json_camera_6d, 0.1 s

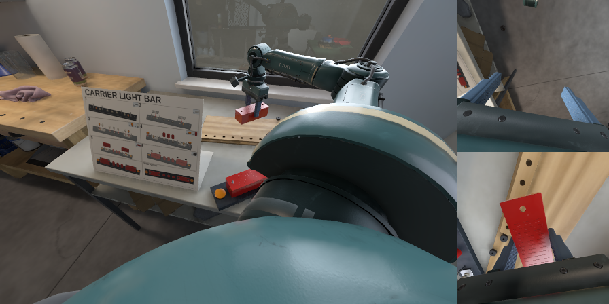R 102 -178 658, 0 69 72, -50 -62 60, 51. L -498 117 149, 0 70 72, -62 56 -54, 110. Base. Head -52 46. Camera 473, 0 -70 -72
{"right": {"position": [0.102, -0.178, 0.658], "rotation": [-0.867, 0.360, -0.345, -0.498, -0.625, 0.601], "gripper": 0.051}, "left": {"position": [-0.498, 0.117, 0.149], "rotation": [0.783, 0.445, -0.434, -0.622, 0.562, -0.545], "gripper": 0.110}, "base": [0.000, 0.000, 0.000], "head": [-0.899, 0.800]}

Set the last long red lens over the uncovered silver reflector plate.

{"right": {"position": [0.153, -0.160, 0.635], "rotation": [-0.876, 0.346, -0.337, -0.483, -0.626, 0.612], "gripper": 0.047}, "left": {"position": [-0.498, 0.117, 0.149], "rotation": [0.783, 0.446, -0.433, -0.622, 0.562, -0.545], "gripper": 0.110}, "base": [0.000, 0.000, 0.000], "head": [-0.899, 0.800]}
